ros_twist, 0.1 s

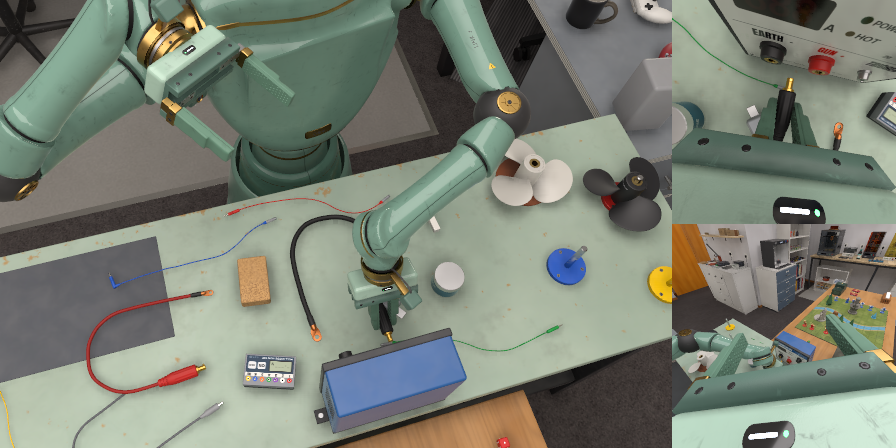R 391 -205 517, 87 45 -22, 49 -85 21, 110. L 569 -66 60, 39 -6 -92, -17 -99 0, 21. Camera 809 -335 1129, -37 23 -90, 44 90 5

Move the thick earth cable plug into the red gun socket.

right_twist: {linear: {x: 0.000, y: 0.000, z: 0.000}, angular: {x: 0.00, y: 0.00, z: 0.00}}
right_gripper: {position: 0.110}
left_twist: {linear: {x: -0.006, y: -0.094, z: -0.008}, angular: {x: 0.00, y: 0.00, z: 0.00}}
left_gripper: {position: 0.000}
